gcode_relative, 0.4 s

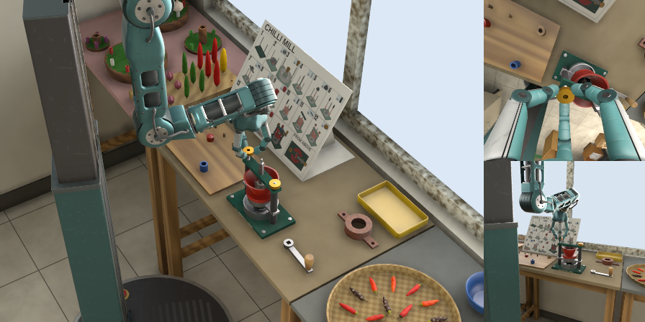R 314 90 181, 1 -1 -100, 30 -95 1, 24, tips 0 -19 152, 18 11 152, -18 10 152. Base. Camera 38 -1448 1590, 12 72 -68, 99 -17 0

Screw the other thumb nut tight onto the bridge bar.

G91 G1 X-0.8 Y-1.0 Z-3.9 A0.7 B0.9 C0.0 S9.0
